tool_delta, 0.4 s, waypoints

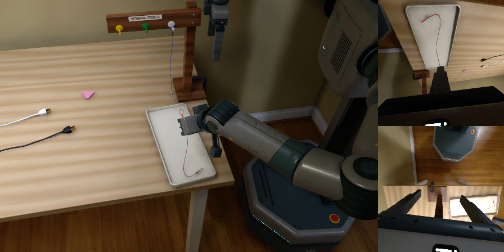R 122 760 1054, 0 100 0, 7 0 -100, 128. L 28 841 752, -34 75 57, -90 -8 -44, 0. Camera 987, 4 75 66, 100 -5 0

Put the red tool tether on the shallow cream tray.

R500499500500500500500 L493485603499539500500
